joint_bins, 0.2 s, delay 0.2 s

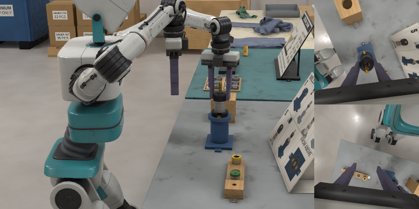R joints 140 56 -100 108 127 -111 56, 339 -269 299, 0 0 -100, 0 100 0, 76. L joints 119 -6 -111 55 -52 89 125, 505 -47 190, 0 0 -100, 94 -34 0, 49. Torso joints 333. Base. Camera 337 -1846 805, -3 94 -34, 100 2 -3

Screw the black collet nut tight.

128 128 128 128 128 128 128 152 123 130 138 128 117 133 56 79 128 128 128 128
